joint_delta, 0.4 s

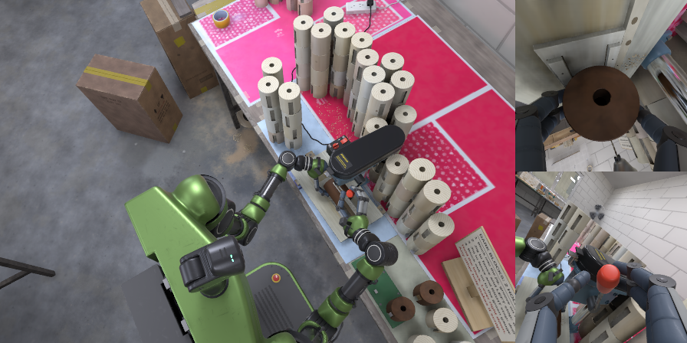R joints -16 11 118 63 -99 2, 511 116 1095, 42 91 0, 65 -30 69, 30, tips 0 -24 146, 12 24 146, -12 23 146. L joints 28 3 87 78 -64 138, 561 246 808, 29 -74 -61, 90 0 43, 74, tips 0 45 145, 12 -46 146, -12 -46 146. Torso joints 582. Base. Camera 153 -191 2319, 10 41 -91, 86 -49 -13

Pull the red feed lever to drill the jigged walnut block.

R500499501500500499499t500499500i500499501m500499500 L494494506501506502485t500468495i500527496m500527495 B500500500
